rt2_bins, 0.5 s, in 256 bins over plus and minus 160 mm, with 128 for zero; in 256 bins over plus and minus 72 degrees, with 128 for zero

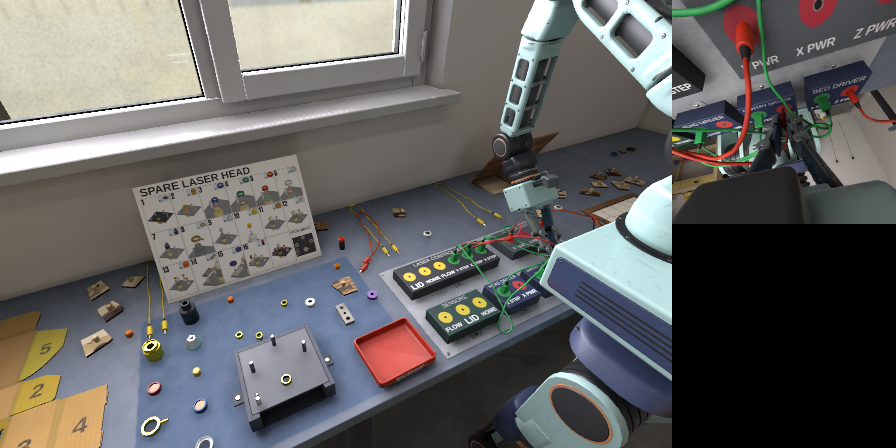R 228 -100 64, -66 0 -75, 0 -100 1, 10. Base. Camera -118 592 587, 76 -32 -57, -41 -91 -4

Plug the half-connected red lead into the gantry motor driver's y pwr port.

0 129 128 123 128 128 128 255 128 128 128
